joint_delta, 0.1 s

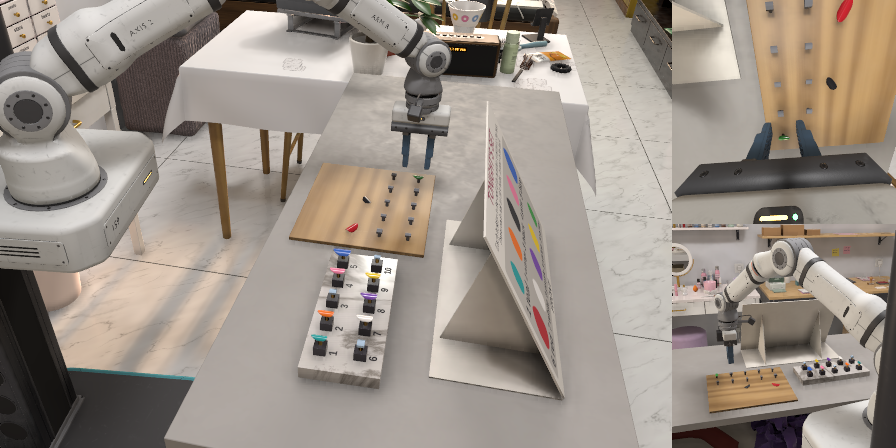R joints -23 57 69 0 54 -60, 683 267 90, 0 0 -100, -99 12 0, 34. Torso joints 543. Base. Camera 606 -848 699, -6 82 -57, 100 9 1

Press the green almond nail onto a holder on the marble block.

R471552417503529527500 B500500500
